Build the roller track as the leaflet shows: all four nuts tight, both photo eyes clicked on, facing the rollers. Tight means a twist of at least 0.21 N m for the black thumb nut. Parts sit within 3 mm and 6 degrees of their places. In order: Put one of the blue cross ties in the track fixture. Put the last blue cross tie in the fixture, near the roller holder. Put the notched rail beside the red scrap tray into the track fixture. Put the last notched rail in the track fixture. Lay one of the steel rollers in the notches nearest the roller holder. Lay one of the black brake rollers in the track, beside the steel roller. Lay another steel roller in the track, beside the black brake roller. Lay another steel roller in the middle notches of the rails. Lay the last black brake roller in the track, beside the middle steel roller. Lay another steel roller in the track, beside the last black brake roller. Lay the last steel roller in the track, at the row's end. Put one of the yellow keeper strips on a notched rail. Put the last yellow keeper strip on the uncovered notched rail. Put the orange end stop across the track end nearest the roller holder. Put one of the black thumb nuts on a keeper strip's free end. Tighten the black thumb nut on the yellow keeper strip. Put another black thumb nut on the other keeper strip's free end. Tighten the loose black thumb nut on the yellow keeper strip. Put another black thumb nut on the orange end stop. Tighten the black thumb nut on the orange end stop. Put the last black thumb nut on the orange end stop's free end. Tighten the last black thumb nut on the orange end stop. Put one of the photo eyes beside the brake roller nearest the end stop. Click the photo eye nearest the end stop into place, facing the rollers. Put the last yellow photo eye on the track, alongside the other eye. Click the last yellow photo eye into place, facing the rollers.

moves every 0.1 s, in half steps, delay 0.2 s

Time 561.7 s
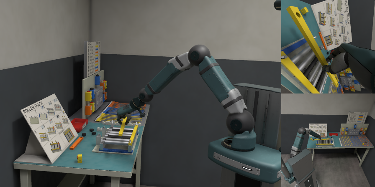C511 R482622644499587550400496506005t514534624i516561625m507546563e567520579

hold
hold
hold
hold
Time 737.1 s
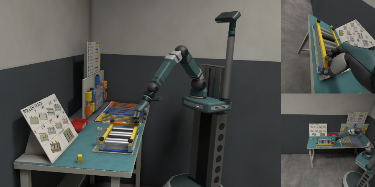C511 R505636700499600500427499432036t516524625i524571625m508577626e572526768

R456500475500502500500i499493499m500498500
R483502448500494500500
R515500453500492500500i500499500
R538498456500490500500m500502500
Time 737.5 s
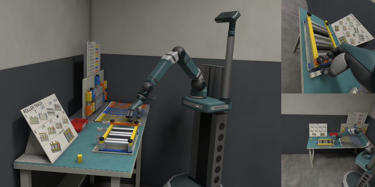C511 R495636703500600500423500437033t515523625i524571625m506570625e568529768

R543500455500490500500t507504500i500501500
R553502478500492500500t509509500
R556502517t505507499
R522498546499504502500t501502500
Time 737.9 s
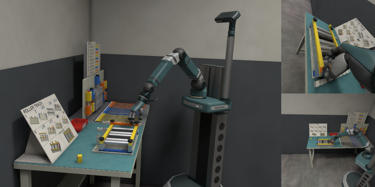C511 R500636694500600500427500432039t513518625i524571625m506571625e570531765

R479498555500510500500t499499500
R452502557500514500500
R448502561501514498500m498493499
R466502549501510498500i499498500m498491499
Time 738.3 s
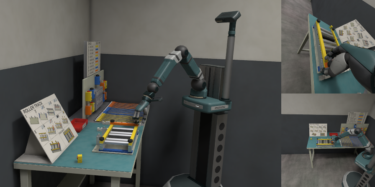C511 R505636700500600500426499432036t516523624i524571625m508577626e572526768

Rt499500500i497492499m500497499
hold
Ri499498500m501501500
Ri500499500
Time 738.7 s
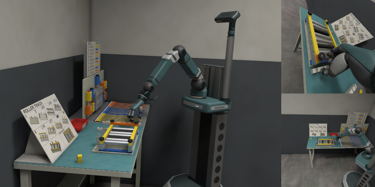C511 R498636708500600500422500437033t516523624i524571625m506570625e570526771

R499500502
hold
R497502500
Ri501501500
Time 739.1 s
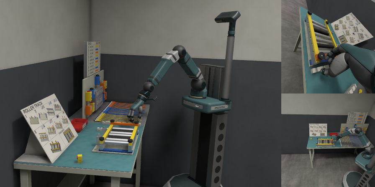C511 R497636708500600500422500437033t515523624i523570625m507570625e570526771

R499500502
hold
R499500502i500502501
R489500488
R470502463500498500500
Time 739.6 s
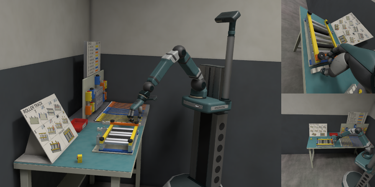C511 R497636708500600500422500437033t515523624i524570625m507571625e570526771

R474502446500496500500
R504502447500492500500
R530500453500490500500i500501500
R542500454499490502500
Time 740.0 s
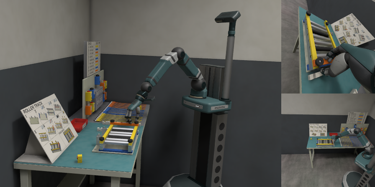C511 R493636702500600500423501436033t515523624i524570626m507570625e567530768

R550500466499490502500t510504500
R562500493t516509500
R543500529
R500500551498508499500t500502500
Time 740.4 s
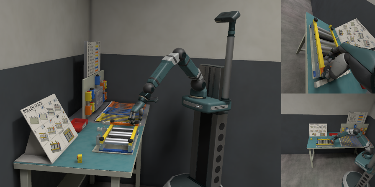C511 R501636694500600500428500431038t511518625i524571626m507571625e570530765

R462500557501514498500t498500500
R447502560501516498500
R444502545m497491498
R444502509i499496499m495484497
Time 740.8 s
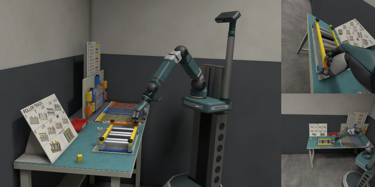C511 R503636700500600500426500433037t516523624i524571626m509578627e572526768

R458504479501500498500m494479496
R491504467501496498500m495479495
R522500463500492500500t500501500m496485495
R535500459500492500500m497489496
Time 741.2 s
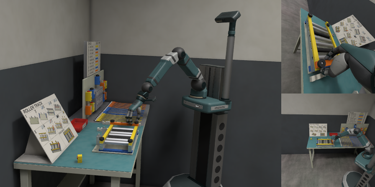C511 R494636701500600500424500435037t515522624i524571625m508576626e568530767

R531500474t509506500m499500500
R516500512500502500500t515511501m501507503
R500500538m502509503
R495498532502498504500t501501500
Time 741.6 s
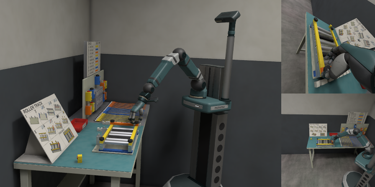C511 R500636695500600501427501432034t512518624i524571625m504562622e570530765

R500500510507488508500t498498500
R501500498510480513500
R501500498512474514500
R503500500513472516500
